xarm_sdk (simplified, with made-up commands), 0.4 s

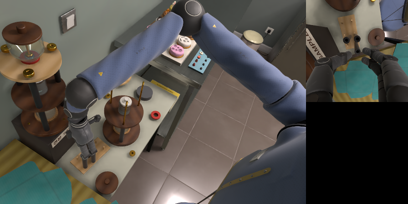R 673 265 932, -5 1 -100, -98 18 5, 28, tips 0 -26 177, 15 25 178, -15 25 178. Camera 298 517 1816, 29 -56 -77, -75 -64 18
arm.set_servo_cartesian([673.2, 265.3, 932.2, 177.1, -0.1, -100.4])
arm.set_gripper_position(157)
arm.move_thumb(0.0, -26.0, 176.5)
arm.move_index(15.2, 24.6, 178.2)
arm.move_middle(-15.2, 24.6, 178.1)

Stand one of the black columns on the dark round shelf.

arm.set_servo_cartesian([672.7, 264.9, 911.3, 177.5, 0.4, -99.9])
arm.set_gripper_position(158)
arm.move_thumb(0.0, -26.1, 176.5)
arm.move_index(15.2, 24.7, 178.1)
arm.move_middle(-15.2, 24.7, 178.0)
